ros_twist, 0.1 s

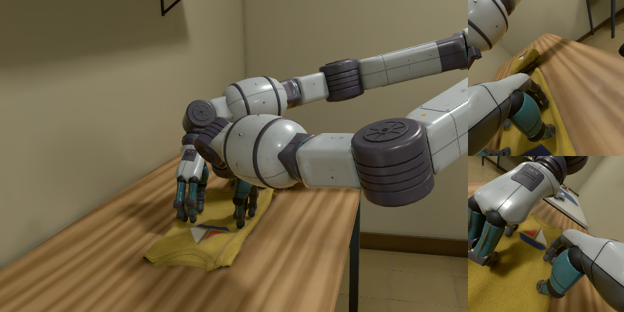R 868 206 830, 0 2 -100, -1 100 2, 50, tips 21 23 153, 30 93 155, 6 93 154. L 733 210 830, 1 -2 -100, -1 100 -2, 50, tips 21 -23 153, 30 -93 154, 6 -93 154. Base. Camera 355 1431 1325, 30 -92 -26, -95 -30 -4

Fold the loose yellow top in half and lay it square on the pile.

right_twist: {linear: {x: 0.004, y: 0.019, z: -0.009}, angular: {x: 0.00, y: 0.00, z: 0.00}}
right_gripper: {position: 0.050}
right_thumb: {thumb_x: 0.000, thumb_y: 0.000, thumb_z: 0.000}
right_index: {index_x: 0.000, index_y: 0.000, index_z: 0.000}
right_middle: {middle_x: 0.000, middle_y: 0.000, middle_z: 0.000}
left_twist: {linear: {x: -0.001, y: 0.001, z: -0.009}, angular: {x: 0.00, y: 0.00, z: 0.00}}
left_gripper: {position: 0.049}
left_thumb: {thumb_x: 0.000, thumb_y: 0.000, thumb_z: 0.000}
left_index: {index_x: 0.000, index_y: 0.000, index_z: 0.000}
left_middle: {middle_x: 0.000, middle_y: 0.000, middle_z: 0.000}
cmd_vel: {linear: {x: 0.000, y: 0.000}, angular: {z: 0.00}}
